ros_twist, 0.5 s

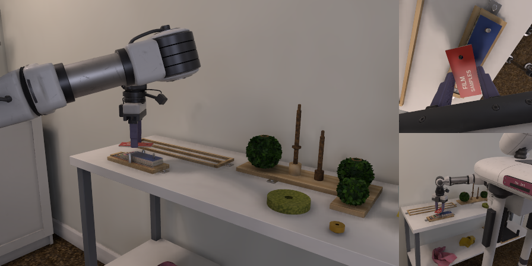R 715 125 849, -1 0 -100, -81 -59 1, 41. Base. Camera 46 -623 1105, 78 59 -23, 61 -80 0

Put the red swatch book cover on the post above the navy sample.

twist: {linear: {x: -0.003, y: -0.046, z: 0.000}, angular: {x: -0.01, y: 0.00, z: -1.12}}
gripper: {position: 0.032}
cmd_vel: {linear: {x: 0.000, y: 0.000}, angular: {z: 0.000}}
